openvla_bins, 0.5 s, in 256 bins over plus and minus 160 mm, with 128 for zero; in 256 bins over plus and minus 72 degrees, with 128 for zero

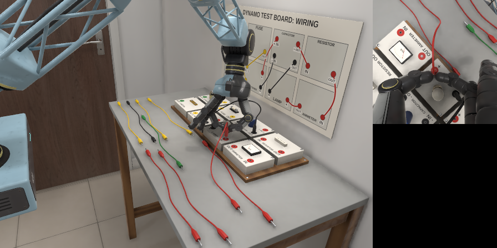R 129 19 910, -12 99 11, -94 -15 31, 3, tips 0 -16 159, 30 108 170, 0 11 161, -30 95 177. Camera 503, 0 -89 -46

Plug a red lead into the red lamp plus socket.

131 109 129 128 128 128 0 128 128 128 128 128 128 128 128 128 128 128 128
